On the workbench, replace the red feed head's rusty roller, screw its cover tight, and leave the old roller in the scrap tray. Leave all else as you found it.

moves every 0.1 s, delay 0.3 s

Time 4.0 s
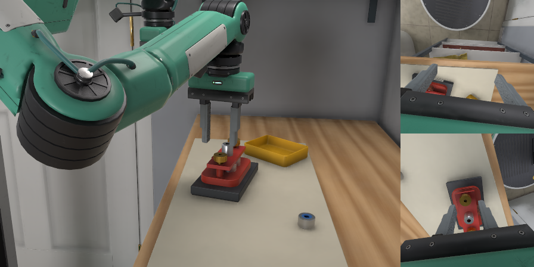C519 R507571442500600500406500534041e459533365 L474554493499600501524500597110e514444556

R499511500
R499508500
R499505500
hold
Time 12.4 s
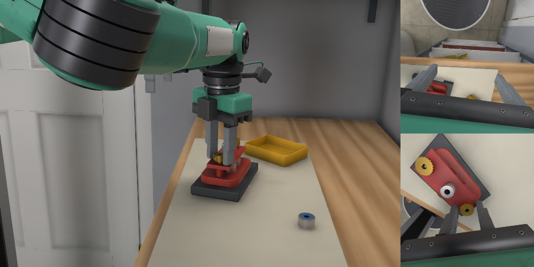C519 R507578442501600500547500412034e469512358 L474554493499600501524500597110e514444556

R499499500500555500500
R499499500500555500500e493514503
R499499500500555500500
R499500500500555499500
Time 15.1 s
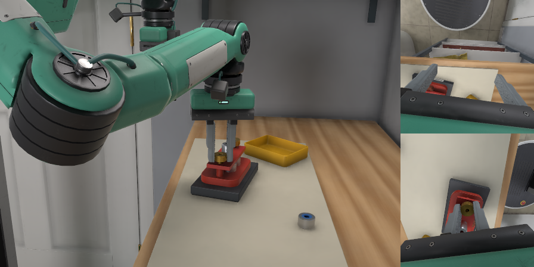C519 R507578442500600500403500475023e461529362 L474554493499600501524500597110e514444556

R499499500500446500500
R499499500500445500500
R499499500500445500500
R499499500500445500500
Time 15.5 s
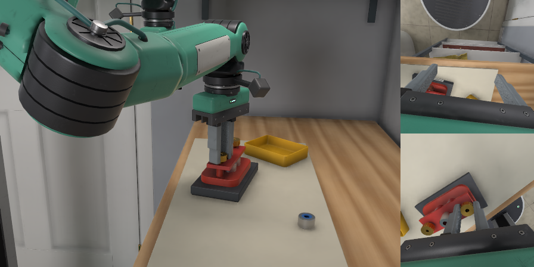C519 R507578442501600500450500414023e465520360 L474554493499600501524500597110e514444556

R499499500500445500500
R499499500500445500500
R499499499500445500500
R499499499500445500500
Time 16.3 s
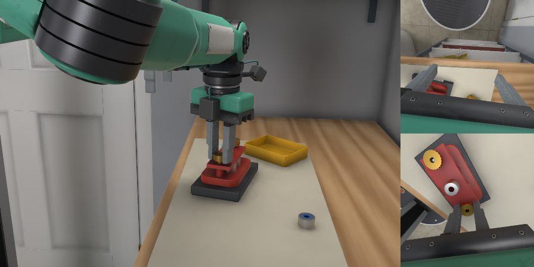C519 R507578442501600501587500450023e471507358 L474554493499600501524500597110e514444556

R499499499500445500500
R499499499499445500500
R499499499499445500500
R499499499500445500500
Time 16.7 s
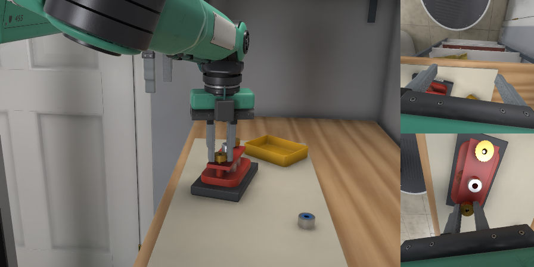C519 R507577443501600501596499527023e474501358 L474554493499600501524500597110e514444556

R499499499499445500500
R499499499499445500500
R499499499500445500500
R499499499500445500500
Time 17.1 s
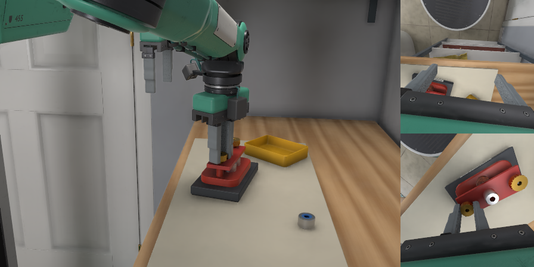C519 R507577443500600501549499587023e475496359 L474554493499600501524500597110e514444556

R499499499499445500500e506486506
R499499499500445500500
R499499499500446500500
R499499499500448499500
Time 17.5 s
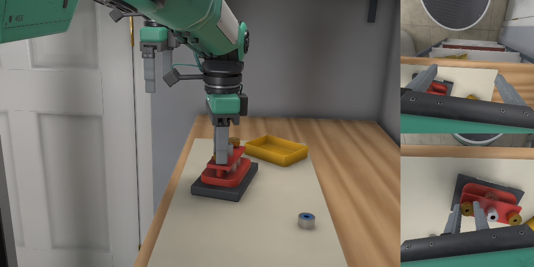C519 R507577443500600501473499596023e477491360 L474554493499600501524500597110e514444556

R499499499500454499500
R499499500500472500500
R499499500500489500500
hold
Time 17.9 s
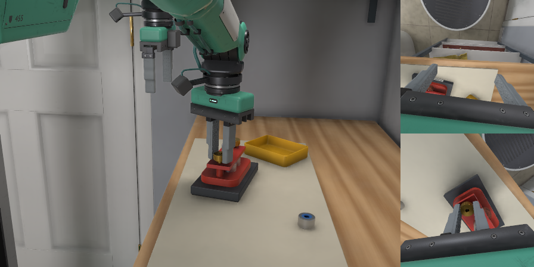C519 R507577443500600501416500554023e479487362 L474554493499600501524500597110e514444556

hold
R499499499500500499511
hold
hold
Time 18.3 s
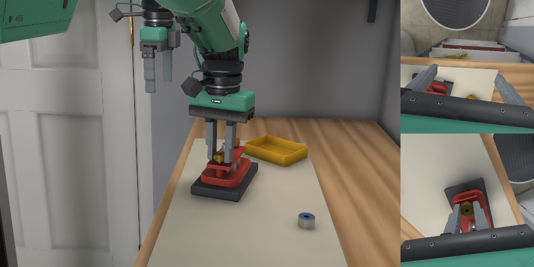C519 R507577443500600501411500545023e479486362 L474554493499600501524500597110e514444556

hold
R499500500500503500500
R499500500500517500500
R499499500500533500500
R499499500500545500500
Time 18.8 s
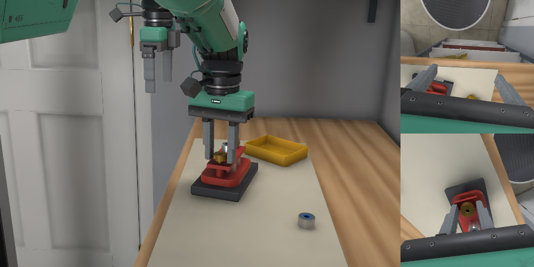C519 R507577442501600501411501545034e479486362 L474554493499600501524500597110e514444556

R499500500500552500500
R499500500500554500500
R499499500500555500500e497510498
R499499500501555500500
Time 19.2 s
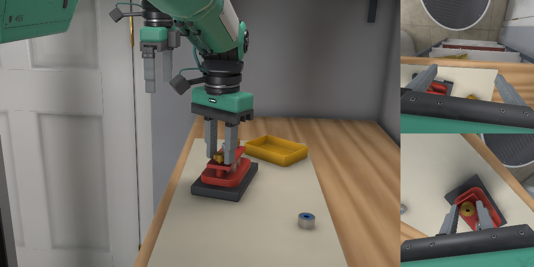C519 R507577443501600500443500582034e478490361 L474554493499600501524500597110e514444556

R499499499500555499500
R499499499500555499500
R498500500500555500500
R499500500501554500500
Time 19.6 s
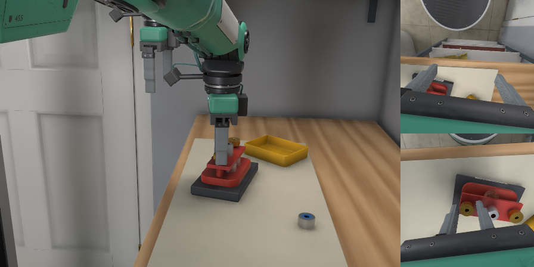C519 R507577442500600501519499598034e476494360 L474554493499600501524500597110e514444556

R499500500500554500500
R499499500500555499500e497510500
R498499500500555500500
R499498500500555500500
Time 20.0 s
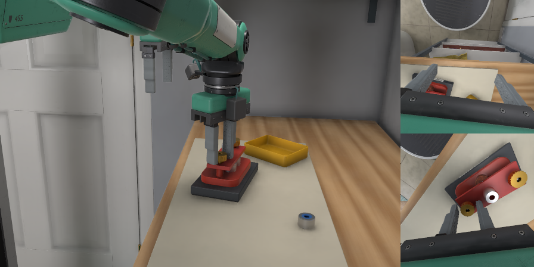C519 R507578442501600501582499557034e474500359 L474554493499600501524500597110e514444556

R499499500500555500500
R499500500500555499500
R499500500500555499500
R499499500500555499500
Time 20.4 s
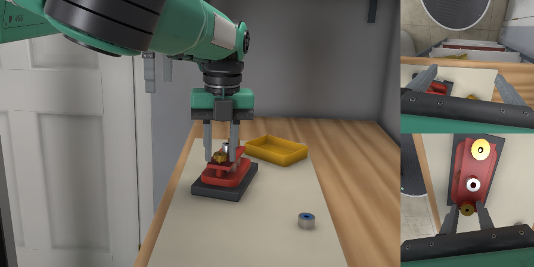C519 R507577442500600500598500481034e472504358 L474554493499600501524500597110e514444556

R499499500500555500500
R499499500500555500500
R499500500500555500500
R499500500500554499500
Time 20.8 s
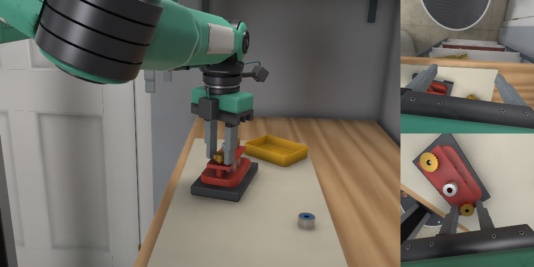C519 R507577442501600500556500417034e469511358 L474554493499600501524500597110e514444556

R499499500500555499500
R499499500500555500500
R499499500500555500500e493515504
R499500500500554500500
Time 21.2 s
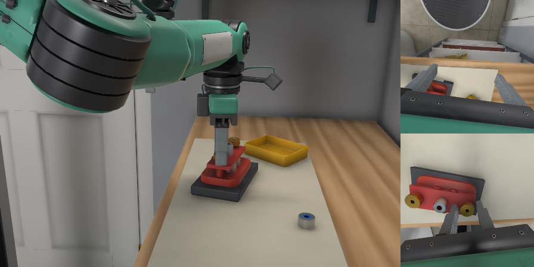C519 R507578442501600500481500402034e466518359 L474554493499600501524500597110e514444556

R499499500500554499500
R499500500500555500500
R499499500500555500500
R499500500500552500500
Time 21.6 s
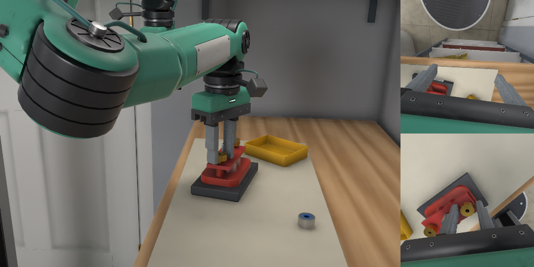C519 R507578442500600500417500444034e463525361 L474554493499600501524500597110e514444556

R498499500500545500500
R499499500500528500500
hold
hold
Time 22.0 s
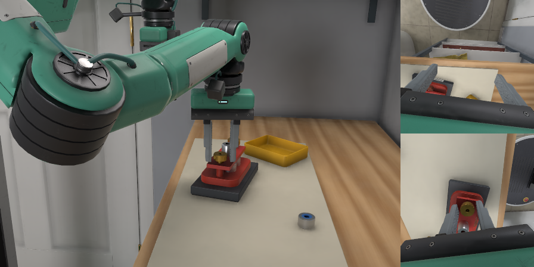C519 R507578442500600500401500517034e458533364 L474554493499600501524500597110e514444556

R499500500500500500466
hold
hold
R499499499
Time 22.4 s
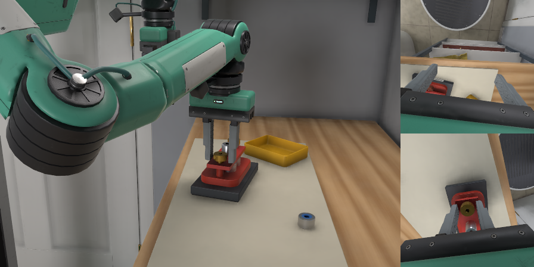C519 R507578442500600500406500533033e458534364 L474554493499600501524500597110e514444556

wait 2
R499499500500483499500
R499499500500466499500
R499499500500453500500
R499499500500448500500
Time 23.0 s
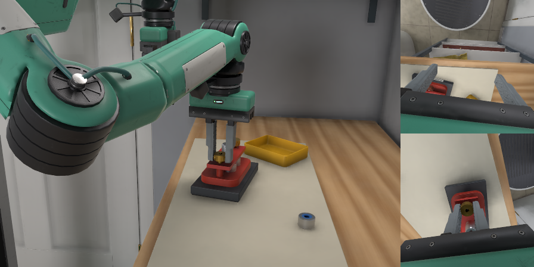C519 R507578442500600500405500532022e458533364 L474554493499600501524500597110e514444556

R499499500500445499500e512478493
R499499500500445500500
R499499500500445500500
R499499500500445500500
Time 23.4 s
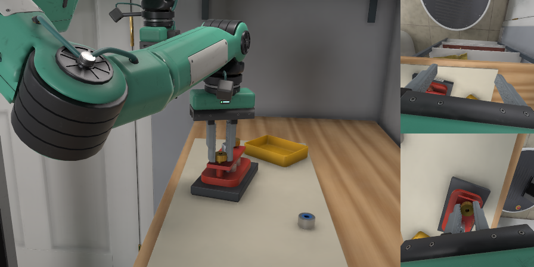C519 R507578442500600500406500465022e463526361 L474554493499600501524500597110e514444556

R499499500500446500500
R499499500500446500500
R499499500500445500500
R499499500500445500500
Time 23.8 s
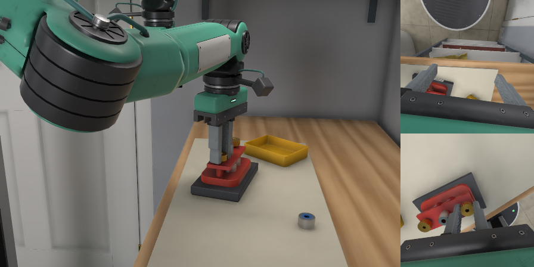C519 R507578442500600500459500409022e466518359 L474554493499600501524500597110e514444556

R499499500500445500500
R499499500500445500500
R499499500500445500500
R499499500500445500500e508481500
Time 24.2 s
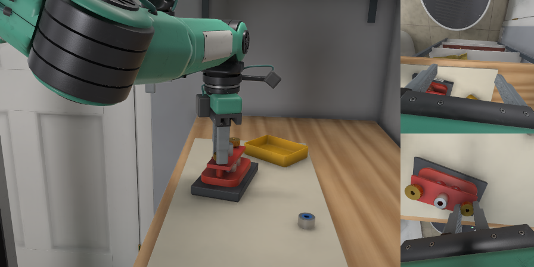C519 R507577442501600500535500406022e469511358 L474554493499600501524500597110e514444556

R499499500500445500500
R499499500500445500500
R499499500500445500500
R499499500500445500500
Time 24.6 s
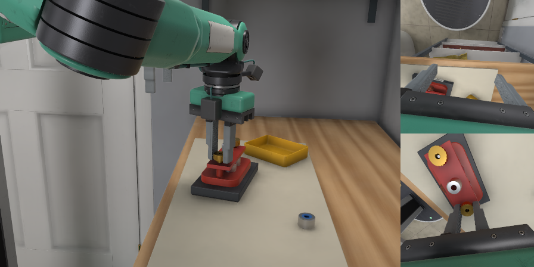C519 R507577442501600501591500459022e472504358 L474554493499600501524500597110e514444556

R499499500500445500500
R499499500499445500500
R499499500499445500500
R499499500500445500500
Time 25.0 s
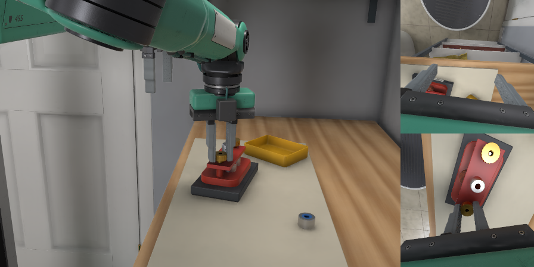C519 R507577442501600501593499536022e474499359 L474554493499600501524500597110e514444556

R499499500500445500500
R499498500499445500500
R499498500499445500500
R499498500500445500500
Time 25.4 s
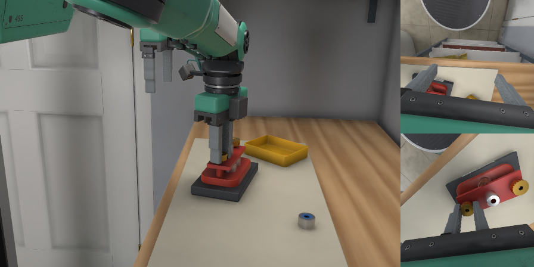C519 R507577443501600501540499592022e476494360 L474554493499600501524500597110e514444556

R499497500500445500500e505486505
R499497500499446500500
R499496500499448500500
R499496500500455500500
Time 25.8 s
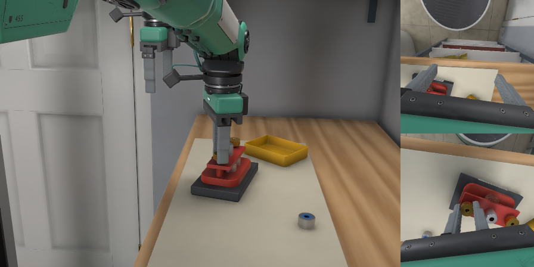C519 R507577443500600501464499593022e478489361 L474554493499600501524500597110e514444556

R499496500500472499500
R499496500500489499500
hold
hold
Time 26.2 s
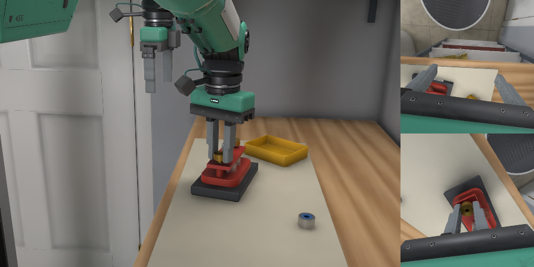C519 R507577443500600501413500549022e479486362 L474554493499600501524500597110e514444556

R499496500500500500512
hold
hold
L499500500
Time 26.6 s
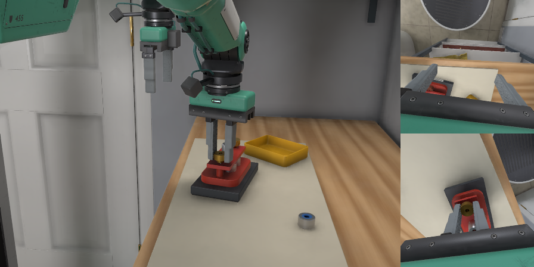C519 R507577443500600501411500545026e479485362 L474554493499600501524500597110e514444556

R499500499500503500500
R499500499500517499500
R499500499500533499500
R499500500500545500500
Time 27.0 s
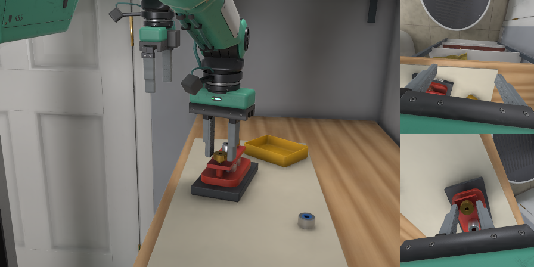C519 R507576443500600501411500545034e479485362 L474554493499600501524500597110e514444556

R499500500500552500500
R499500500500554500500
R498500499500555500500
R499500499500555500500
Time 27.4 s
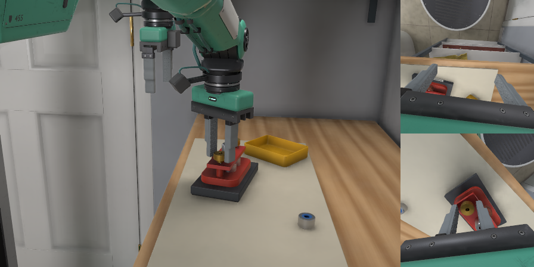C519 R507577443501600501443500582034e478489361 L474554493499600501524500597110e514444556

R498500500500555500500e497510498
R499500500500555499500
R499500500500555499500
R499500500501555500500
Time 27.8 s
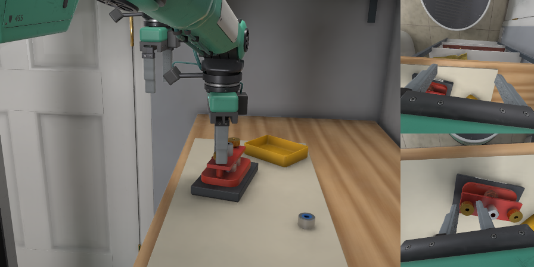C519 R507577442500600500518500598034e476493360 L474554493499600501524500597110e514444556

R499499500501555500500
R499500500500555500500
R499500500500555499500
R499499500500555499500
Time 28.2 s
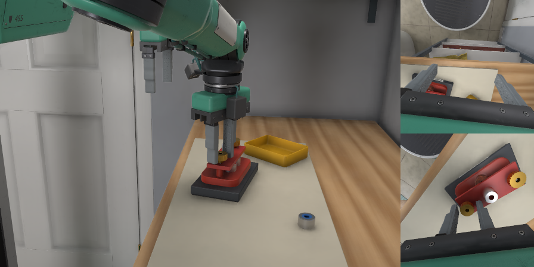C519 R507577443500600501582499557034e474499359 L474554493499600501524500597110e514444556

R499499500500555500500e495512499
R499499499500555500500
R499500500500555500500
R498500500500555499500
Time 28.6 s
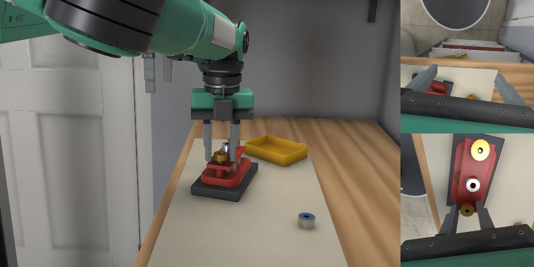C519 R507577443501600500598499481034e472504358 L474554493499600501524500597110e514444556

R499499500500555499500
R499499500500555500500
R499499500500555500500
R499499500500555500500
